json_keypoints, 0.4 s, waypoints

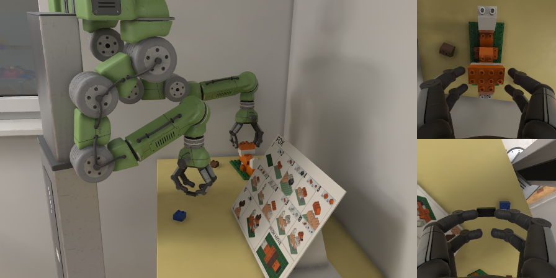R 210 -200 115, 0 0 -100, -61 80 0, 25, tips 19 -21 131, 18 21 131, -18 15 129, -18 -15 129. L 612 98 107, -3 -6 -100, -96 27 2, 76, tips 18 46 146, 18 -46 147, -18 -44 147, -18 45 147. Base. Camera -289 -1140 654, 48 82 -33, 87 -50 1
{"right": {"points": [209.3, -200.2, 235.4, 223.4, -217.8, 115.4, 196.1, -181.9, 115.4], "thumb": [18.5, -20.6, 131.2], "index": [18.4, 20.5, 131.0], "middle": [-18.4, 14.8, 129.1], "ring": [-18.4, -15.2, 128.8]}, "left": {"points": [615.7, 105.3, 227.0, 565.3, 110.5, 108.0, 658.1, 84.8, 106.6], "thumb": [17.9, 46.0, 146.2], "index": [18.4, -46.3, 146.6], "middle": [-18.4, -44.4, 146.7], "ring": [-18.4, 44.6, 146.8]}, "base": [0.0, 0.0, 0.000]}

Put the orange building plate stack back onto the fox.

{"right": {"points": [209.0, -200.2, 235.3, 218.6, -211.8, 115.3, 200.3, -187.8, 115.3], "thumb": [18.5, -17.6, 130.3], "index": [19.4, 15.5, 129.0], "middle": [-18.4, 15.8, 130.1], "ring": [-18.4, -16.1, 129.7]}, "left": {"points": [613.0, 105.3, 239.2, 563.5, 110.3, 120.2, 654.8, 85.0, 118.9], "thumb": [17.9, 46.0, 146.1], "index": [18.4, -45.2, 146.6], "middle": [-18.4, -44.8, 146.2], "ring": [-18.4, 45.6, 146.2]}, "base": [-0.2, -0.1, 0.000]}
